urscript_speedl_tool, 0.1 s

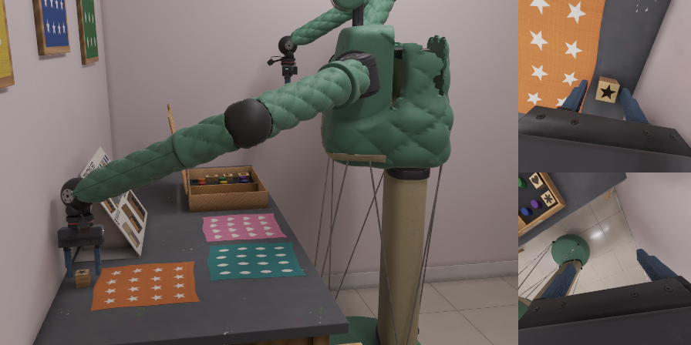R 132 241 2512, 0 100 0, 9 0 100, 110. L -473 596 1307, 4 98 -17, -98 0 -20, 60. Base. Camera 635, 0 24 97, 100 1 0

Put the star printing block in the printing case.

speedl(in_tool([0.000, 0.000, 0.000, 0.00, 0.00, 0.00]), a=5) # right
rq_move(0) # right
speedl(in_tool([0.000, 0.000, 0.000, 0.00, 0.00, 0.00]), a=5) # left
rq_move(116) # left
set_base([0.000, 0.000, 0.00])
